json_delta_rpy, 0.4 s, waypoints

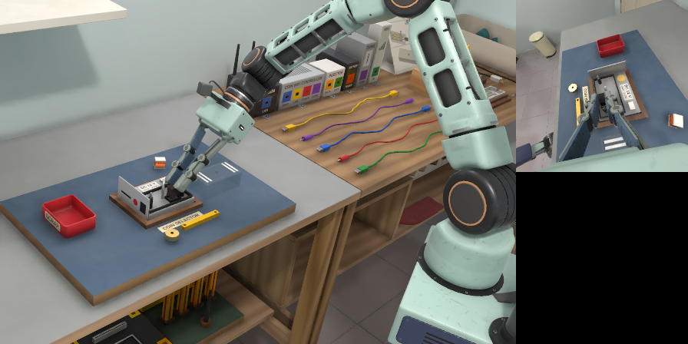R 581 17 86, 24 65 -72, 94 -34 0, 14. Camera 83 977 757, 29 -81 -50, -90 -41 15

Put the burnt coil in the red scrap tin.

{"arm": {"position": {"x": 3.8, "y": 4.2, "z": 42.5}, "rotation": {"roll": 0.4, "pitch": -0.1, "yaw": -0.2}, "grip": 0.07}}
